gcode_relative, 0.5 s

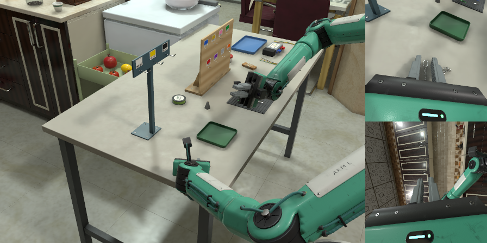R 535 -29 266, 40 85 33, 16 29 -94, 12. L 639 50 14, 20 -86 -46, -97 -23 -1, 22. Camera 371 952 811, 27 -78 -56, -94 -33 1

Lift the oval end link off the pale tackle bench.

T2 G91 G1 X0.0 Y0.0 Z0.0 A0.0 B0.0 C0.0 S0.4
